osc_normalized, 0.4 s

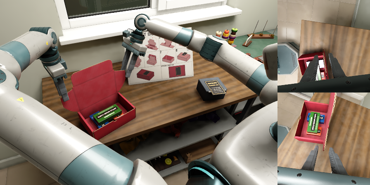R 737 -15 171, -6 44 -90, 100 10 -1, 36. L 707 301 199, -1 0 -100, 100 9 -1, 36. Base. Camera 30 357 751, 63 -40 -67, -54 -84 0

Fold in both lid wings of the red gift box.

[-0.002, 0.008, -0.009, -0.001, 0.005, 0.000, 0.44, -0.003, -0.002, -0.008, -0.001, 0.004, 0.001, 0.44, 0.000, 0.000, 0.000]
